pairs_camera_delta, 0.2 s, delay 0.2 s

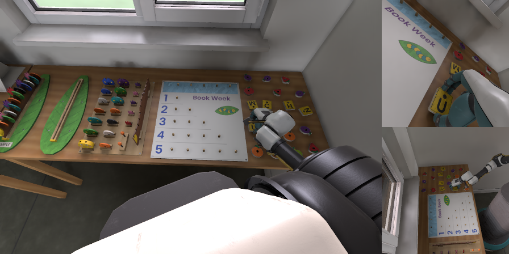R 291 -9 819, 0 49 87, 4 -87 49, 48, tips 15 15 124, 23 78 125, 6 78 125, -9 40 60, -21 40 54. Base. Camera 1497, 0 -49 -87

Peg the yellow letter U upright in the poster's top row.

position x=-66 y=-60 z=-6 grip=-15 thumb thumb_x=+1 thumb_y=+17 thumb_z=-3 index index_x=-1 index_y=-8 index_z=-1 middle middle_x=+0 middle_y=-8 middle_z=-2 ring ring_x=+0 ring_y=+1 ring_z=-3 little little_x=+0 little_y=+1 little_z=-3
